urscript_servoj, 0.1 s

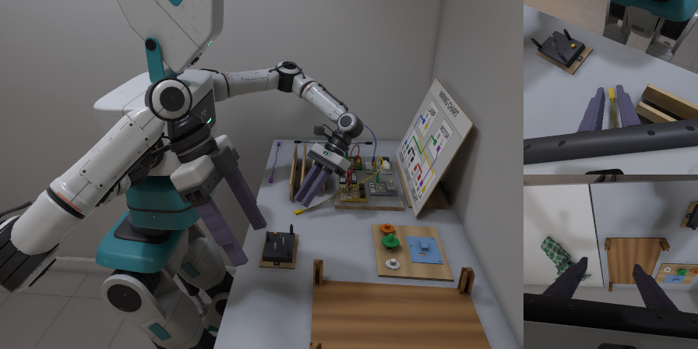R joints 106 93 -63 131 -80 105 -134, 344 -395 277, 43 -6 -90, 13 99 0, 89. L joints 90 39 -107 87 133 -78 78, 382 113 43, -50 -43 -75, -65 76 0, 24. Torso joints 308. Base. Camera 489 -945 699, -18 86 -47, 98 18 -5
servoj([1.8538, 1.6145, -1.0942, 2.2804, -1.3994, 1.8409, -2.3464]) # right
rq_move(78) # right
servoj([1.5653, 0.6846, -1.8631, 1.5175, 2.3175, -1.3694, 1.3531]) # left
rq_move(207) # left
set_torso([0.308])
set_base([0.000, 0.000, 0.0000])

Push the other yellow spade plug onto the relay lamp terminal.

servoj([1.5382, 0.6816, -1.8678, 1.5226, 2.3000, -1.3424, 1.3475]) # left
set_base([0.000, 0.000, -0.0002])
